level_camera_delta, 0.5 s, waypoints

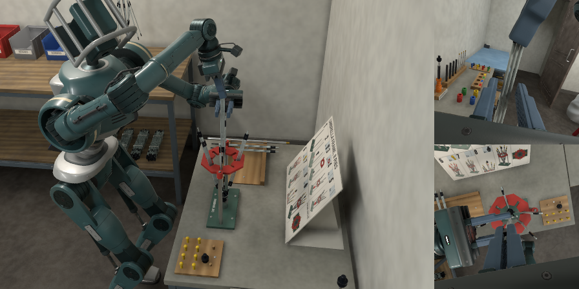R 4 666 1212, 25 97 -5, -12 -2 -99, 4. L 4 738 1215, -13 0 -99, -99 -1 13, 26. Base. Camera 1149, -1 58 82, 100 2 0

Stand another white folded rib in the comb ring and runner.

R500500500500500500496 L525507592506493504495 B500500500
